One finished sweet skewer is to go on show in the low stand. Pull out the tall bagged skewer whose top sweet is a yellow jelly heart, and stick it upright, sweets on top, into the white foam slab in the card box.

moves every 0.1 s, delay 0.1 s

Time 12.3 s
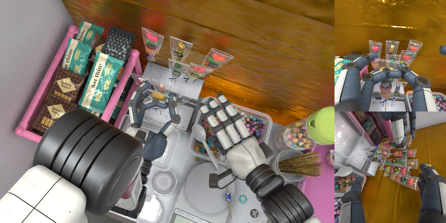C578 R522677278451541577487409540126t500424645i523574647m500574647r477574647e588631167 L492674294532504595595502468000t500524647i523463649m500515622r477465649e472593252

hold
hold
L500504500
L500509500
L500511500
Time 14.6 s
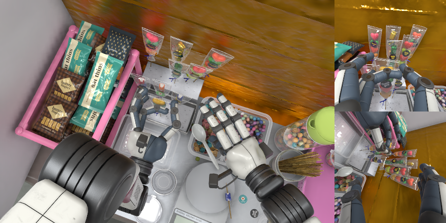C578 R522677278451541577487409540126t500424645i523574647m500574647r477574647e588631167 L492687294532504595595502468000t500532646i523454649m500516621r477456649e469606248

Lt500505499i500500499r500499499
Li500501499r500500499
Lt500501499i500501499r500500499
Lt500500499r500500499
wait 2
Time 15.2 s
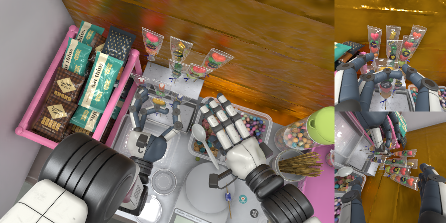C578 R522677278451541577487409540126t500424645i523574647m500574647r477574647e588631167 L492687294532504595595502468003t500536645i523456647m500516621r477456647e469606248

L497500493
L494499484
L492496477498500501500
L491492473496499502500
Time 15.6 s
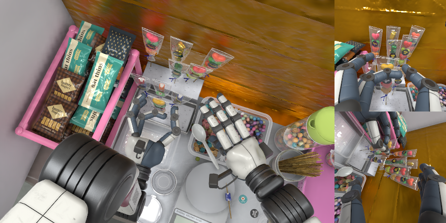C578 R522677278451541577487409540126t500424645i523574647m500574647r477574647e588631167 L490686288532505595595502468003t500536645i523456647m500516621r477456647e469605248

L490487471492499503500e509480506
L490485469489500504500
L491484472489500504500
L492487476491500503500
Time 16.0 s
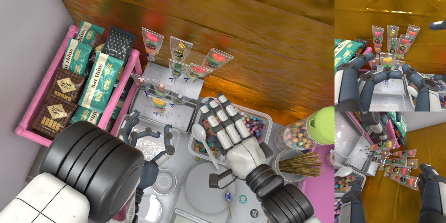C578 R522677278451541577487409540126t500424645i523574647m500574647r477574647e588630167 L486681275531520593595502468003t500536645i523456647m500516621r477456647e473595251

L494491483494500502500
L496494489496500502500
L498497495
L499499499499500500500
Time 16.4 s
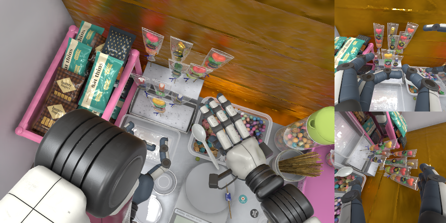C578 R522677278451541577487409540126t500424645i523574647m500574647r477574647e588630167 L484678270530527591595503468003t500536645i523456647m500516621r477456647e473592252

L500500500
hold
hold
hold
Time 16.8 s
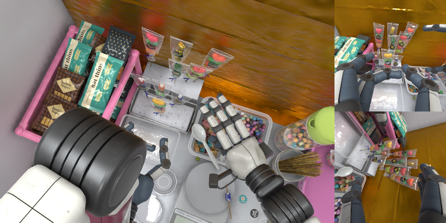C578 R522677278451541577487409540126t500424645i523574647m500574647r477574647e588630167 L484678270530528591595502468003t500536645i523456647m500516621r477456647e473591253

hold
hold
hold
hold
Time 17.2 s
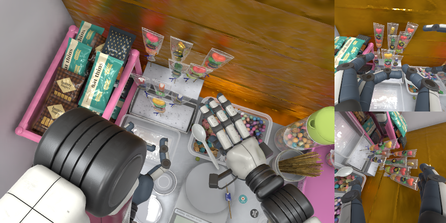C578 R522677278451541577487409540126t500424645i523574647m500574647r477574647e588630167 L484678270530528591595502468003t500536645i523456647m500516621r477456647e473591253

done
